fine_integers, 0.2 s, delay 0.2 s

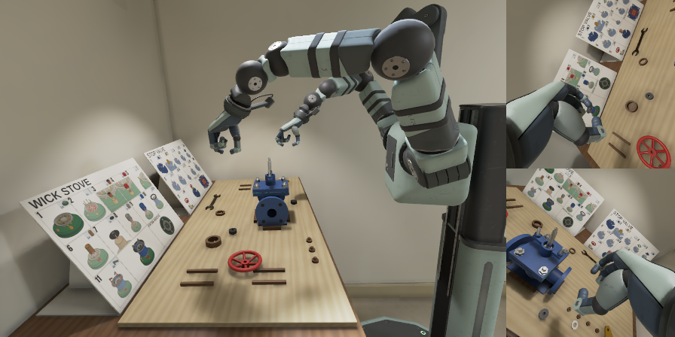R 473 -91 251, -1 22 -98, 97 25 4, 19, tips 13 17 91, 14 61 91, 5 37 62, -8 34 55. L 557 294 298, -1 0 -100, -98 20 1, 11, tips 14 -22 91, 14 -57 92, 5 -36 62, -8 -34 55. Base. Camera 284 877 417, 32 -92 -24, -95 -31 -6
47294,-9120,25112,-18162,-23682,-2506,1894,1343,1733,9079,1371,6125,9149,540,3650,6184,-833,3359,5516,55705,29383,29804,19849,-24229,-66,1136,1389,-2249,9058,1426,-5658,9164,500,-3633,6222,-812,-3374,5498,0,0,0

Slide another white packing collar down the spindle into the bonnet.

47938,-11226,20808,-21061,-21058,-3227,2029,1343,1635,9079,1371,6222,9149,542,3651,6195,-832,3359,5526,55699,29305,29829,19852,-24235,-77,1149,1387,-2183,9075,1384,-5642,9129,498,-3635,6234,-811,-3374,5508,2,15,0
